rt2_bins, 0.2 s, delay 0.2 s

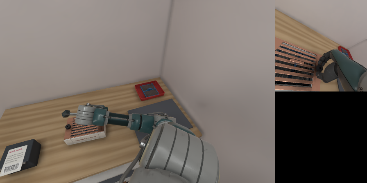R 454 -351 83, 0 -1 -100, 39 -92 1, 24, tips 13 27 124, 24 66 125, 6 66 124, -10 43 56, -22 42 51. Base. Head -64 44. Camera 89 -78 692, 31 -65 -69, -90 -43 0

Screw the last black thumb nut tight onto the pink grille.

0 128 127 128 127 128 207 165 129 129 128 128 128 128 128 128 129 128 128 130 127 127 131 128 128 128 128 128
